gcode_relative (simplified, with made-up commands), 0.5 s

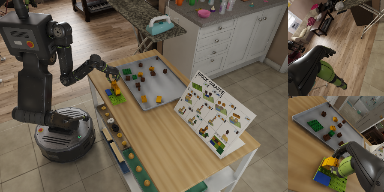R -5 -535 88, -3 -1 -100, 62 -79 -1, 26, tips 15 26 124, 23 66 125, 7 67 126, -10 43 56, -22 42 51. L 443 259 336, 0 0 -100, -100 0 0, 96, tips 15 12 123, 21 -106 124, 4 -106 125, -13 -107 122, -28 -104 102. Base. Camera -1135 -978 1070, 71 15 -69, 20 -98 0

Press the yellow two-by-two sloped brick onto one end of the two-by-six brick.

T1 G91 G1 X-1.2 Y-0.1 Z-7.0 A0.5 B-2.1 C0.4 S11.1
T2 G91 G1 X0.4 Y0.7 Z-0.3
